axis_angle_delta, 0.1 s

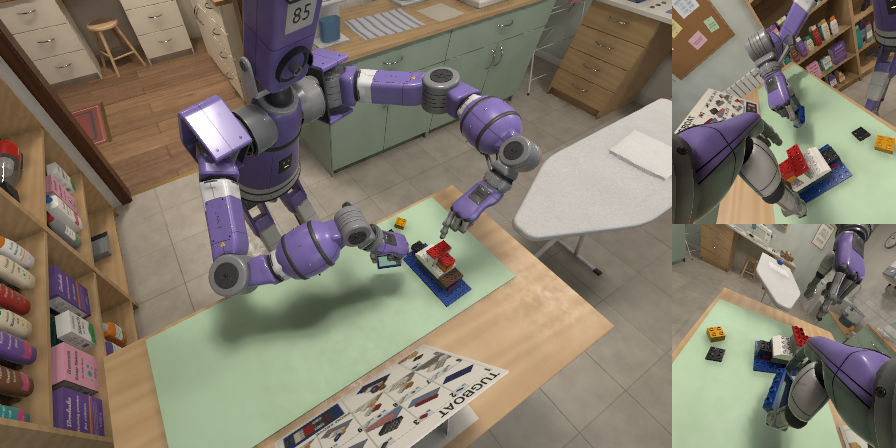R 477 -8 967, -4 4 -100, 61 79 0, 38, tips 15 10 124, 15 83 125, 7 44 63, -10 43 55. L 571 145 1049, 0 0 -100, 21 98 0, 60, tips 15 4 125, 15 -98 126, 6 -44 74, -10 -40 66. Base. Camera 733 -429 1729, -45 42 -79, 71 71 -3

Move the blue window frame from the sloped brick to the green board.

right position: 0.2 -1.1 -0.4; rotation: 0.60 0.72 -0.35 10.1; gripper: 2.3; thumb: 0.2 3.0 -0.5; index: 0.3 -3.0 -0.6; ring: 0.0 -0.1 0.1
left position: 0.0 0.0 0.0; gripper: 5.9; thumb: 0.0 0.0 0.0; index: 0.0 0.0 0.0; middle: 0.0 0.0 0.0; ring: 0.0 0.0 -0.1
